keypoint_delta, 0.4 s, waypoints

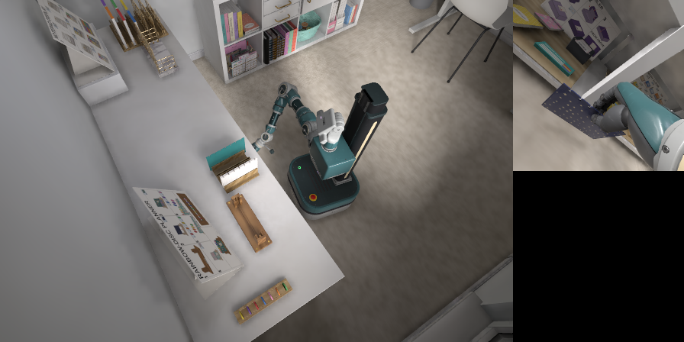R -89 1827 1036, -31 95 -6, -77 -29 -57, 0, tips 15 40 124, 24 53 126, 7 53 125, -10 42 58, -22 41 53. Base. Camera 1990, -1 89 46, 100 1 0

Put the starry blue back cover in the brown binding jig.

R533411520558504538556515537t501508497i499497499m500496498r500500500l501499500 B500500500
